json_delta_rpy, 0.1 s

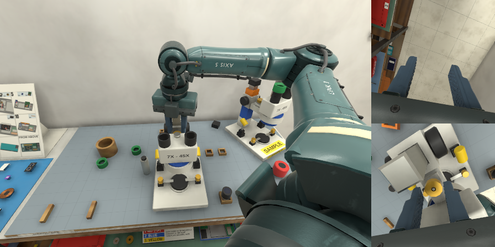R 395 -292 1017, 2 -3 -100, -80 -59 0, 30. L 343 272 996, 1 0 -100, -87 50 -1, 47. Base. Head -42 38. Camera 94 -58 1332, 59 -53 -61, -67 -75 0

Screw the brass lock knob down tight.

{"right": {"position": {"x": 0.0, "y": -0.2, "z": 0.4}, "rotation": {"roll": -0.4, "pitch": 0.0, "yaw": 8.8}}}
